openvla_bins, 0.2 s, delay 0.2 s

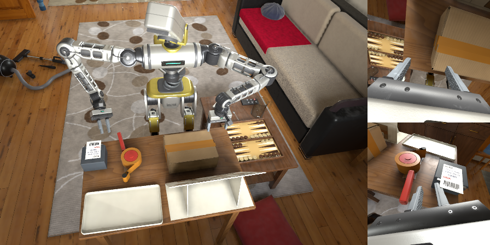R -434 47 1395, 27 96 -12, -78 15 -60, 30. L 179 28 1355, -5 65 76, -98 12 -16, 88. Base. Camera 1215, 4 -65 -76

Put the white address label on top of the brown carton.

118 129 129 105 92 143 69 128 128 128 128 128 128 203 128 128 128
